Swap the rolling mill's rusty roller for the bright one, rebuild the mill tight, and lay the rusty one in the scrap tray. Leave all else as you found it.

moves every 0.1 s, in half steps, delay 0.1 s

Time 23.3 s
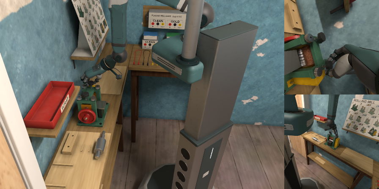C535 R437672522472589537408486463028t512524624i524567624m506569626e487539516

Rt503494500i499510501m501505499
Rt503497500i499504501
Rt502500500
hold
hold
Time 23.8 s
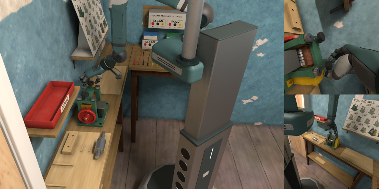C535 R437672522472589537408486464040t515519624i524575625m507574625e487539516

R500482500
R500466502497504503500
R500470506490510509500
R497482511484516512500
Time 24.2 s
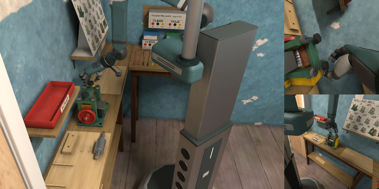C535 R437667523471589535407483466040t515520624i523574625m507574625e488536516

R495488514483518513500
R495492514483516513500
R499494511486514512500
R500496508490510509500
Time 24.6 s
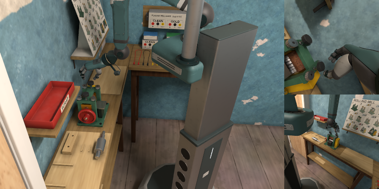C535 R436665525467590528406471481040t515520624i523574625m507574625e489536518

R499498504495506505500
R499500502499502502500
hold
hold
hold
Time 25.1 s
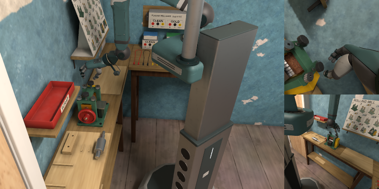C535 R436664526464590526407467485040t515520624i523574625m507574625e488537519

Rt516508501i501511500m500504501
Rt540526493i502532497m500521503
Rt551546478i503555483m499555495
Rt538561461i502552477m498569480
Rt504563454i501537476m498554475
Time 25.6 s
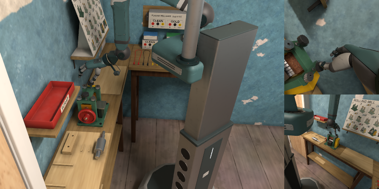C535 R436664526464590526407467485045t552541619i526605623m507598629e488537519

Rt486545467
Rt489520485i500504496m499505495
Rt495502500i496489511m499492507
Rt499485510i491460526m499455522
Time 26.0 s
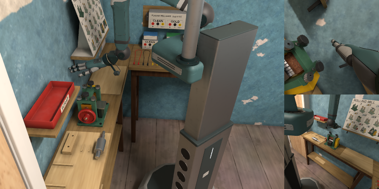C535 R436664526464590526407467485028t559603574i527641600m505651605e488537519

Rt490472514i491429526m500411505
Rt478460509i495422514m502407468
Rt467456497i498448502m503439449
Rt475467494
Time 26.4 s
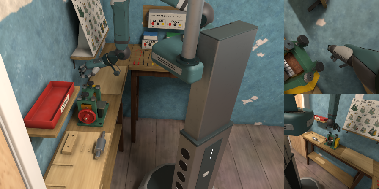C535 R436664526464590526407467485000t548578588i517576629m504564614e488537519

Rt485483494i500493498
Rt493495496i501496499m500500495
R500500502498502500500t496498498i501496499
R500502506491508506500i500497499
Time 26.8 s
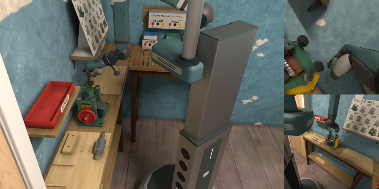C535 R436664526464590526407467485000t524546581i517551625m506543575e488537519

R497508511485514514500t498498500
R495510514482516517500
R495512514481516515500
R497520511484512512500
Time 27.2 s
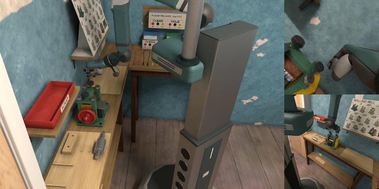C535 R435666528459589520409459497000t521545580i517548624m506544574e486542521

R500528508488508511500
R501526506493504506500
R499518502499502502500
hold
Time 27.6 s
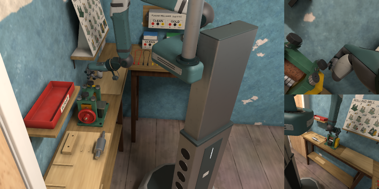C535 R434671529454587515412452507000t521544581i517548624m506544574e483550523

R502502500
hold
hold
hold
R501500479500496500500
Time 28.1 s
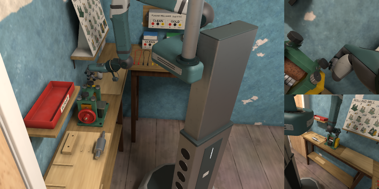C535 R434672529453587515413452507000t521544581i517548624m506544574e483551523

R501498461500492500500
R503498460500492500500i500498500
R508500465500492500500i500498499
R520500472500494500500
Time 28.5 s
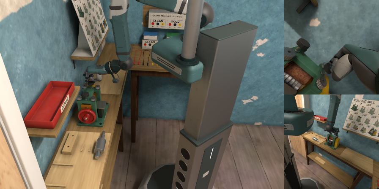C535 R434671522452587512413452502000t521544581i516553626m506544574e483551520

R532502478i501494498
R541502492i501493498
R547500507500502498500i501494498
R542500535500508498500i500495498
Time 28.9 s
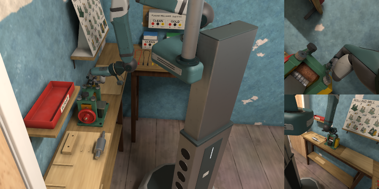C535 R440671518452587511412452500000t521544581i517549625m506544574e482551517

R523500558500514500500
R488500552500512500500i500501500
R457500535
R451500510
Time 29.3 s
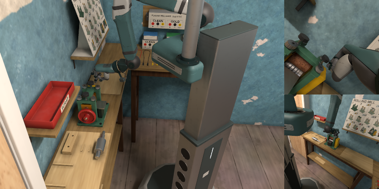C535 R442672528453587515413452507000t521544580i518544623m506544574e483551523

R462500489500496500500
R477498475500494500500
R489500464500492500500i500502501
R502500458500492500500i500503501
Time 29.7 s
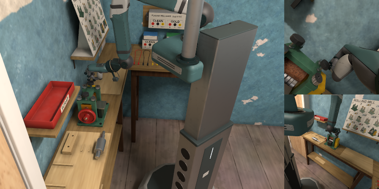C535 R434671527453587513413452505000t521544580i517548625m506544574e483550522

R514500464500492500500
R523500476500494500500i500497499
R531500484i500496499
R541502492i500495498
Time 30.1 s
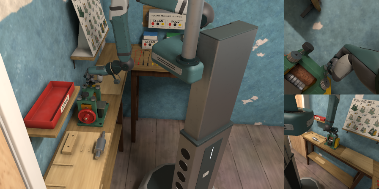C535 R436671519452587511412452501000t521544580i517552626m506544574e482550518

R548500504500502500500i500494498
R544500535500508500500i501491497
R528500563500514500500i501490497
R491500556500512500500i500499500
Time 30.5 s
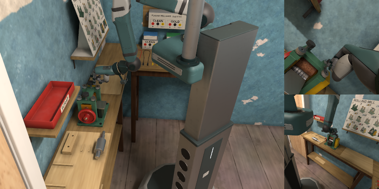C535 R444671523452587513413452504000t521544580i517546624m506544574e482551519

R457500535500506498500i500502501
R450500514
R459498500500498500500
R477498498
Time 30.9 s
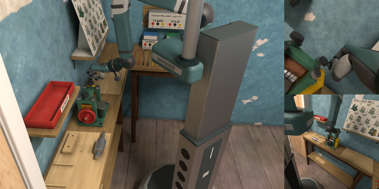C535 R436671529454587515412452508000t521544580i518547624m506544574e483550524

hold
hold
hold
R501500481500496500500
